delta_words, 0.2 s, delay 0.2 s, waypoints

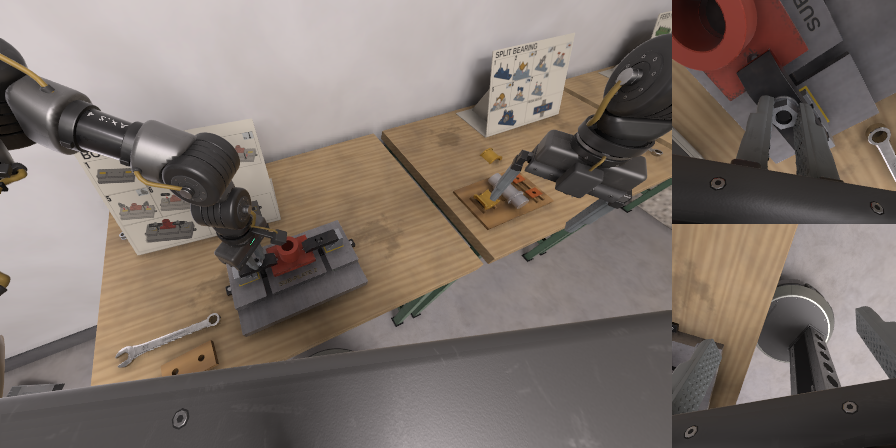R 337 329 255, 0 100 0, 84 0 -55, 110. L -191 532 255, 0 100 1, -40 1 -92, 18. Base. Camera 642, 0 83 56, 100 0 0

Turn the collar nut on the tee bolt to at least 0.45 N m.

R away 2 tipaway 0 L down 6 cw 1 close 18 B500500500
